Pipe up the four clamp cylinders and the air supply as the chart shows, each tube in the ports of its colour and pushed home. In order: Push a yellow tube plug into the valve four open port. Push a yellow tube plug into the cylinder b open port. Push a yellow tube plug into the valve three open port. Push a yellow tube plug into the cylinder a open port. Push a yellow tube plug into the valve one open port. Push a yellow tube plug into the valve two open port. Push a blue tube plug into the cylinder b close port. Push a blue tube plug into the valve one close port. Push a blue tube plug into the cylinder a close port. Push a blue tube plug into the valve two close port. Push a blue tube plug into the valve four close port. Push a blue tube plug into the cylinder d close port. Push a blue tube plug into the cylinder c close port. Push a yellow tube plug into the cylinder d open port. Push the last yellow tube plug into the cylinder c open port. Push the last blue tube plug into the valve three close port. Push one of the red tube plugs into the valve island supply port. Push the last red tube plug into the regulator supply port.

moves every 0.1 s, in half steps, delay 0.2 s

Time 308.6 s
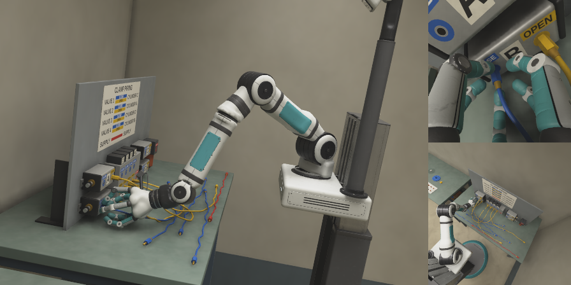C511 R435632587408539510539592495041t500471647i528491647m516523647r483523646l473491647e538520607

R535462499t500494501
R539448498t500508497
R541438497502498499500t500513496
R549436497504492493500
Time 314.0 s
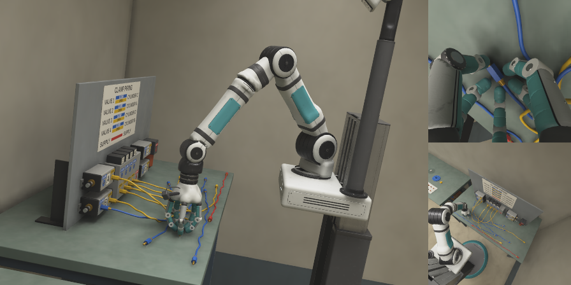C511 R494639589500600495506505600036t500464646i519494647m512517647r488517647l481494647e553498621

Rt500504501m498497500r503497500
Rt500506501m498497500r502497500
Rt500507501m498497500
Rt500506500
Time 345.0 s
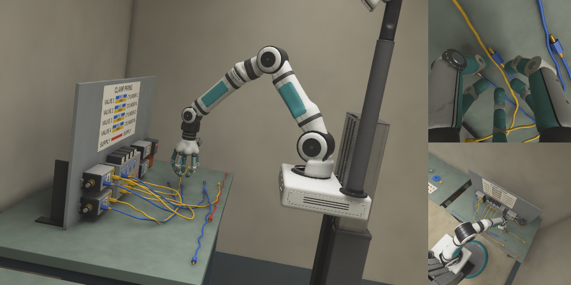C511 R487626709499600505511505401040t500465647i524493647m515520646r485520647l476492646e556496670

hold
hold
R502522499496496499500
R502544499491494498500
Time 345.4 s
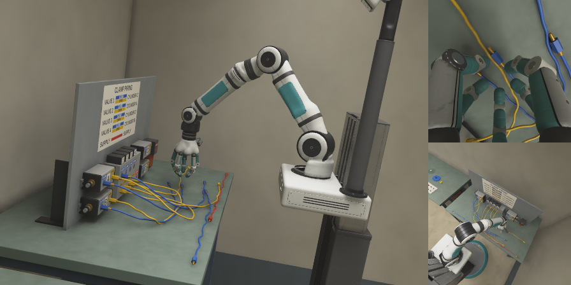C511 R487626709499600505511505401040t500465647i524493647m515520646r485520647l476492646e555496670

R502548501
R502536501496498501500
R504524499498498501500
R504516499
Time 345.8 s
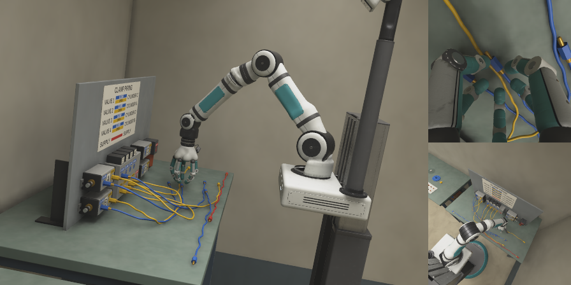C511 R487636709500600500514500401040t500465647i524493647m515520646r485520647l476492646e551501673

R508510500
R513504501
R517500502
R521500502
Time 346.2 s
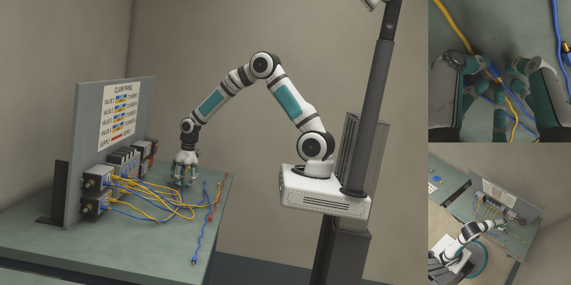C511 R488638709500600500515500401040t500466647i524493647m515520646r485520647l476492646e550502674

R524500504
R522498504
R521498502
R521498502
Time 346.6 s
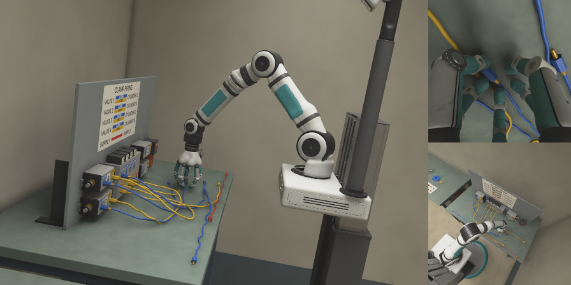C511 R493638710500600500515500401040t500466647i524493647m515520646r485520647l476492646e552501675

R513498503
R506498500
hold
hold
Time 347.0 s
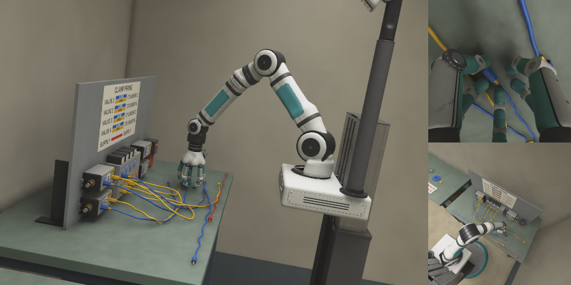C511 R495638710500600500514500401040t500466647i524493647m515520646r485520647l476492646e554500675

R500494500
R496488499502504499500
R491490496506508500500
R486498495509512502500
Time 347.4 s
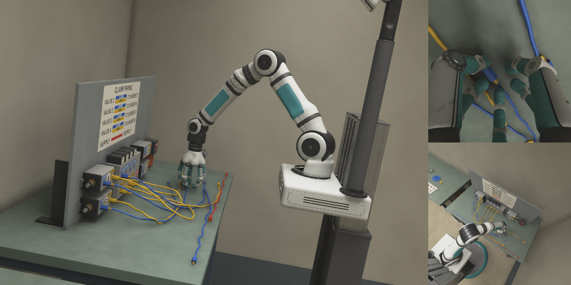C511 R494637710500600501512501401040t500466647i524493647m515520646r485520647l476492646e554499674

R489504497506510500500
R496508499
R500510500500502500500
R502508501
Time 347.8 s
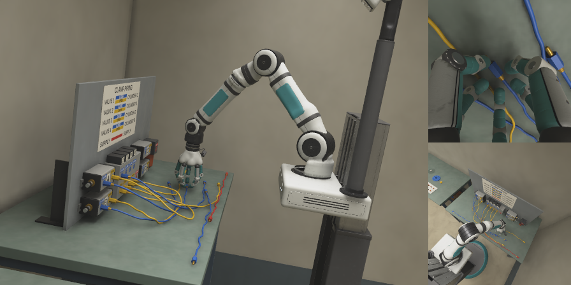C511 R492638709500600505507505400040t500466647i524493647m515520646r485520647l476492646e552500673

hold
hold
R502500499
hold
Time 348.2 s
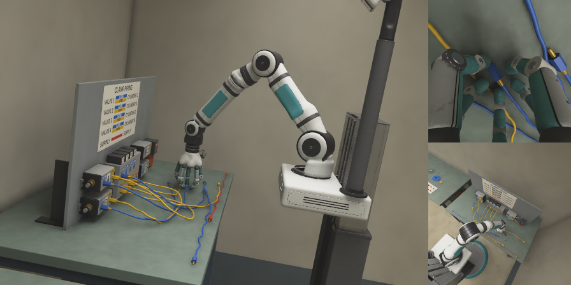C511 R492639710500600505507505400040t500465647i524493647m515520646r485520647l476492646e552500673

hold
Rt500501500
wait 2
Ri498501500m497497500r503497500l503501500
Rt500499500
Rt500499500m497497500r503497500l502501500
Ri499500500m498497500r502497500
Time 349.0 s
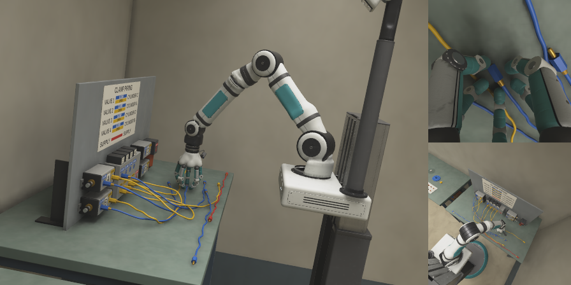C511 R492639710500600505507505400037t500466646i523493647m513518646r486519647l477492647e552500673

Rt500499500m498496500r502496500
Rm498496500r502496500
Rm498497500r502497500
Rt500500501m498497500r502497500
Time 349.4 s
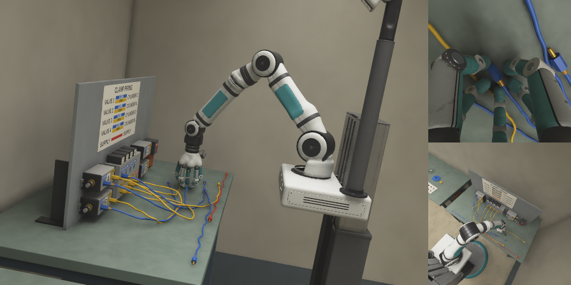C511 R492639709500600505507505400031t500465646i522493647m511514647r489514647l479493647e552500673

Rt500501501m498498500
Rt500503500
Rm498498499
Rt500504498m496497498
R502500499504500501500t500502499i498500500m499499499r503497499l501500500
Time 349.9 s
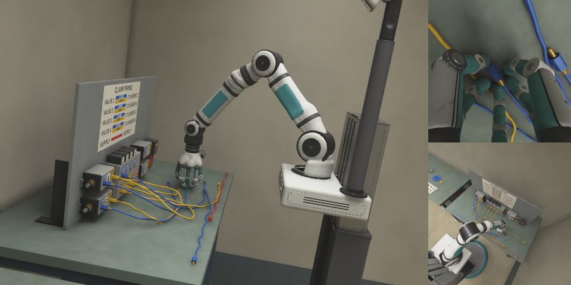C511 R492639709500600505507505400029t500465647i522493647m510513647r490513648l479493647e552500673

R503498497518500504500i495501500r502498499l505501500
R503496495530500504500i495502500
R502496493536500505500i495502500l505502500
R502494493539500506500i495502500l505502500
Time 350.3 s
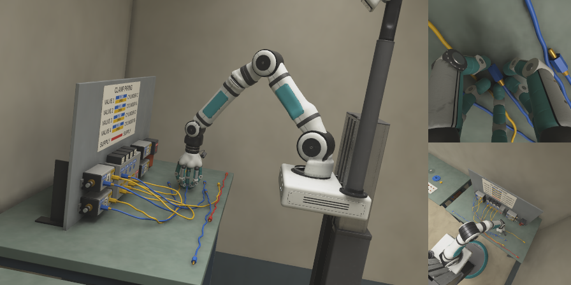C511 R492639709499599517506517402027t500467646i518494647m510512647r490512648l482494647e552499670

R502494493537500506500i495502500l505502500
R502494493535500507500i494502500l505502500
R502494493539500506500t500499500i498500499l506502500
R502490493543500507500t500504499i493502496m495495497r506494496l507502496
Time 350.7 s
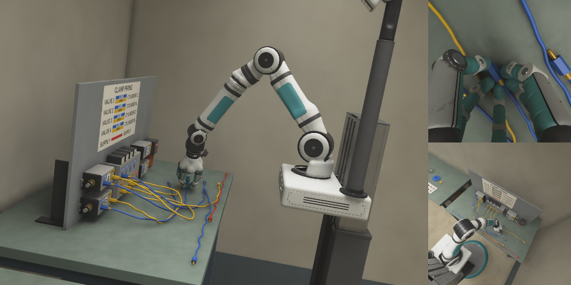C511 R493638709495590543505543410027t500467646i514496648m510512647r490512647l486495647e551497663

R500490494535500507500t500509497i486504491m491489493r510488492l513504491
R499494498t500514495i480506487m487485488r513483487l518506486
Rm487486489l518507488
Ri480508488r513486489l518508488
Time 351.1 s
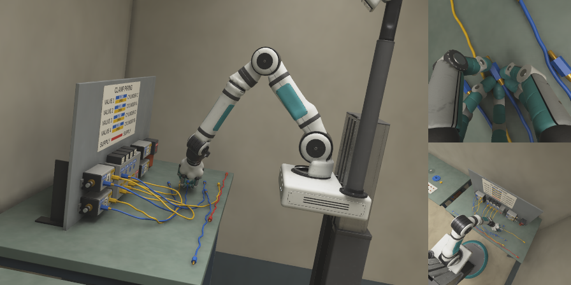C511 R492636708491578562503562422016t500475644i512495647m509508645r492508646l488494646e548499657

hold
Rl519509488
Rt500501500m487488490r513487489
R502500501t500501500i480509487
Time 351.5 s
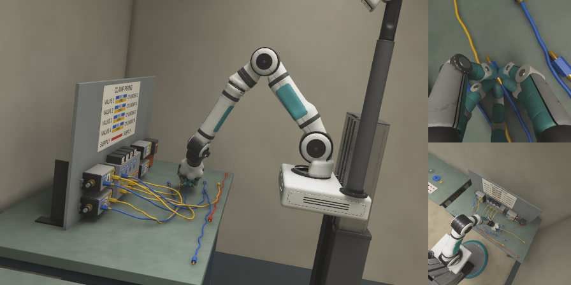C511 R492636708491578562503562422011t500481641i512494647m509507645r492506645l488494647e548499658

Rt500501500
Ri479509487m487488490r514487489l520509487
R502498501t500501500
Rr514486489
